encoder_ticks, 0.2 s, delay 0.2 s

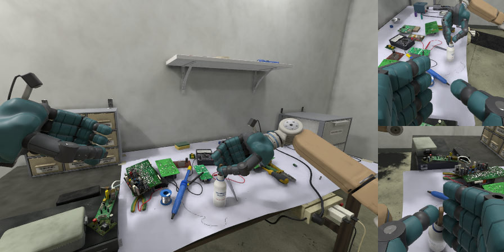R joints 45 74 81 131 -87 26, 608 -330 148, 18 88 -43, 98 -18 5, 5, tips 0 -17 181, 43 14 184, 14 14 184, -14 14 184, -43 14 184. L joints 75 40 97 98 -91 71, 613 45 269, 12 -89 -44, -99 -14 1, 30, tips 0 30 180, 43 -26 183, 14 -26 183, -14 -26 183, -43 -26 183. Torso joints 162. Head -22 13. Camera 201 -37 406, 90 -36 -23, -37 -93 0
2559,2887,2974,3542,1053,2344,5,0,-17,181,43,14,184,14,14,184,-14,14,184,-43,14,184,2905,2498,3154,3163,1008,2856,30,0,30,180,43,-26,183,14,-26,183,-14,-26,183,-43,-26,183,162,1800,2192

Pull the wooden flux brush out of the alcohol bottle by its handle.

2559,2887,2974,3541,1053,2344,0,0,-12,179,43,11,183,14,11,183,-14,11,183,-43,11,183,2905,2498,3154,3163,1008,2855,30,0,29,180,43,-27,183,14,-27,183,-14,-27,183,-43,-27,183,162,1800,2192
